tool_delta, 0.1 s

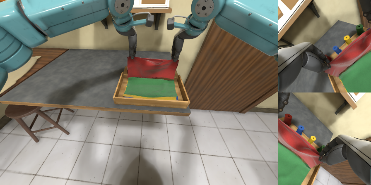R 163 204 413, 0 100 -2, 8 2 100, 0, tips 16 40 124, 21 54 125, 4 52 124. L -31 198 430, 0 100 -2, -8 -2 -100, 0, tips 16 -40 124, 21 -54 125, 5 -53 124. Base. Head 4 46. Camera 351, 0 72 69, 100 0 0

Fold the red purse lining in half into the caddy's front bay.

R499493511496500500500t500502499i500498499m500500500 L501510510505500500500t500498499i500502499m500500500 B500500500 E500500
